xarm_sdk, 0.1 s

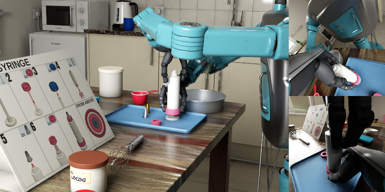R 469 38 40, -10 60 -79, 99 17 1, 29, tips 14 16 124, 16 75 125, 6 45 63. L 467 42 149, 0 0 -100, 74 67 0, 52, tips 16 -14 125, 21 -80 126, 4 -80 125. Base. Camera 332 1497 429, 16 -96 -23, -99 -16 1
right.set_servo_cartesian([468.9, 37.9, 39.6, 179.6, -37.5, 99.8])
right.set_gripper_position(260)
right.move_thumb(13.8, 15.6, 124.2)
right.move_index(15.6, 75.1, 125.1)
right.move_middle(6.1, 44.9, 63.1)
left.set_servo_cartesian([467.0, 42.3, 148.8, -180.0, -0.1, 132.3])
left.set_gripper_position(457)
left.move_thumb(15.9, -13.5, 124.6)
left.move_index(21.0, -80.1, 125.5)
left.move_middle(4.1, -80.3, 125.4)
base.move(0.0, 0.0, 0.0)

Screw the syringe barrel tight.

right.set_servo_cartesian([468.9, 37.2, 36.7, 179.7, -37.3, 99.7])
right.set_gripper_position(131)
right.move_thumb(13.7, 44.0, 117.7)
right.move_index(18.7, 47.6, 117.6)
left.set_servo_cartesian([473.0, 39.8, 172.2, -180.7, 2.0, 134.1])
left.set_gripper_position(458)
left.move_thumb(15.4, -13.2, 124.6)
left.move_index(20.8, -79.9, 125.5)
left.move_middle(4.2, -80.1, 125.3)
